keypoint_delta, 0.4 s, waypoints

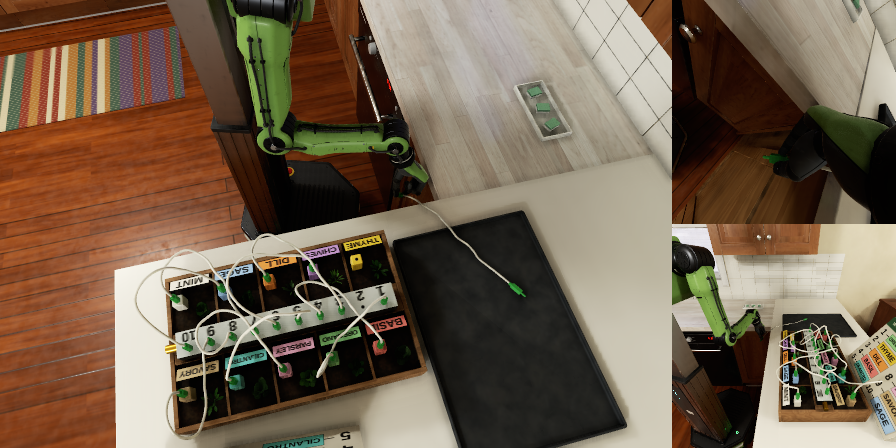R 158 1075 607, -28 90 -33, 92 35 18, 3, tips 15 33 125, 16 58 126, 6 43 74, -10 40 66. Base. Camera 1934, -2 90 43, 100 2 0

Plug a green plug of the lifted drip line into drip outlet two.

R500453499504500499496497497t502519493i503483492m500500497r500500497 B500500500
